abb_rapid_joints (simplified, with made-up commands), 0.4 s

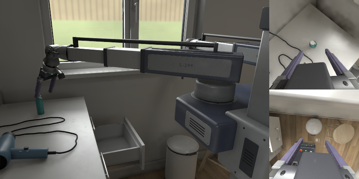R joints 0 123 158 0 -90 0, 732 -170 419, 0 0 -100, 0 -100 0, 80. L joints 48 139 169 0 -66 0, 589 770 440, 27 30 -91, 75 -66 0, 80. Torso joints 651. Camera -499 645 793, 90 -30 -32, -32 -95 1
T_ROB_R: MoveAbsJ [0.1,123.2,158.4,0.0,-90.0,-0.1], v10, fine, tool0;
T_ROB_R: g_MoveTo 80.0;
T_ROB_L: MoveAbsJ [48.0,139.1,169.4,-0.1,-65.8,0.4], v10, fine, tool0;
T_ROB_L: g_MoveTo 80.0;
Set_torso [651.1];

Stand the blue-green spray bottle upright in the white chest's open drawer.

T_ROB_L: MoveAbsJ [48.0,139.6,169.8,-0.1,-66.0,0.4], v150, fine, tool0;
Set_torso [603.6];
